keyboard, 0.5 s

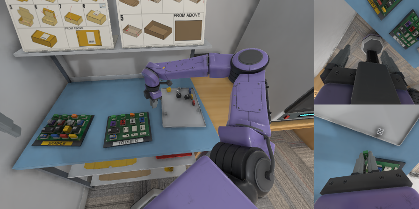R -20 499 450, 1 100 0, 50 0 -87, 13. L -397 262 119, 0 100 0, 82 0 58, 94. Base. Head -35 48. Camera 571, 0 74 67, 100 0 0

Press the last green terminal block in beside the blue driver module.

R> a55 f19 s24 e16 x13
